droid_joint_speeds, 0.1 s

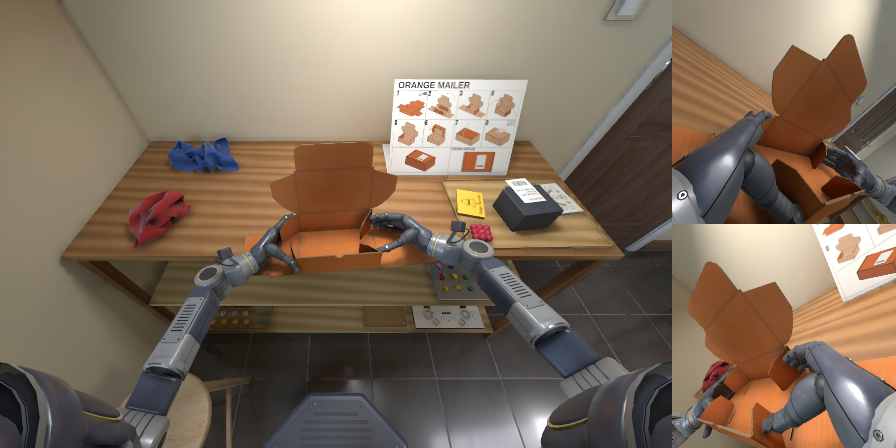R joints 64 43 -91 71 134 -42 -18, 532 -113 857, -7 97 -24, 100 7 0, 89, tips 14 -5 124, 21 99 125, 4 98 125, -13 98 122, -28 99 105. L joints 70 21 -80 72 120 -46 -24, 517 85 843, 6 -99 -14, -99 -5 -10, 96, tips 15 37 106, 21 -130 107, 4 -130 108, -13 -131 104, -31 -125 84. Torso joints 555. Base. Head 0 50. Camera 106 -2 1412, 64 0 -77, 0 -100 0

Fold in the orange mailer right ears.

[-0.15, -0.11, -0.03, 0.13, -0.13, 0.28, 0.09, 0.08, 0.000, 0.000, 0.000, 0.000, 0.000, 0.000, 0.000, 0.000, 0.000, 0.000, 0.000, 0.000, 0.000, 0.000, 0.000, 0.00, 0.00, 0.00, 0.00, 0.00, 0.01, 0.00, 0.00, 0.000, 0.000, 0.000, 0.000, 0.000, 0.000, 0.000, 0.000, 0.000, 0.000, 0.000, 0.000, 0.000, 0.000, 0.000, 0.000, 0.000, 0.000, 0.00, 0.00, 0.00]
